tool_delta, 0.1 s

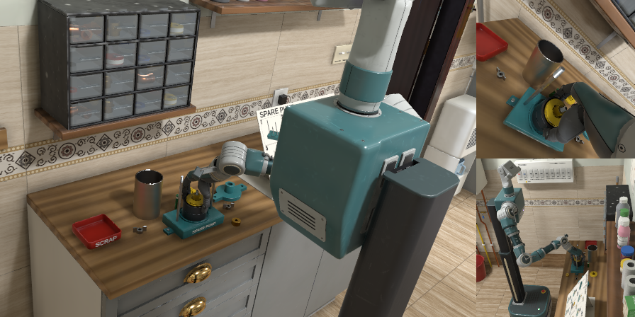R -2 796 1195, 0 100 1, -67 -1 74, 65, tips 15 8 124, 24 88 126, 6 88 125, -10 41 58, -21 41 53. Base. Camera 1721, 7 47 88, 99 -15 0

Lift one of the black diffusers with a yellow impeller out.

R500500480500500500485t501523498i499489500m500488499r499500499l500501499 B500500500
